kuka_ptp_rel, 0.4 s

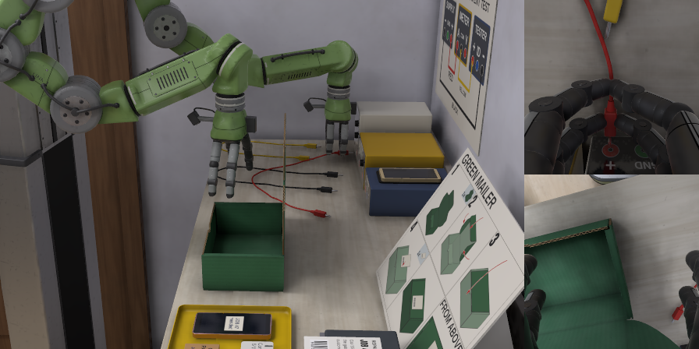R joints -22 -39 77 74 59 -146 -9, 381 -76 137, 0 0 -100, 0 100 0, 126, tips 18 -74 147, 18 74 147, -18 74 147, -18 -74 147. L joints 26 19 22 56 41 -120 -63, 525 415 31, -1 0 -100, -21 98 0, 0, tips 18 3 144, 18 -6 146, -18 -11 146, -18 10 146. Torso joints 813. Base. Camera 788 -1403 719, -23 89 -38, 97 25 0

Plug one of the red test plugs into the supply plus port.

R: PTP_REL {A1 0.00, A2 -0.11, A3 0.03, A4 0.10, A5 0.00, A6 0.00, A7 0.01}
L: PTP_REL {A1 -0.31, A2 3.23, A3 -1.60, A4 -2.81, A5 -1.02, A6 1.81, A7 -0.70}
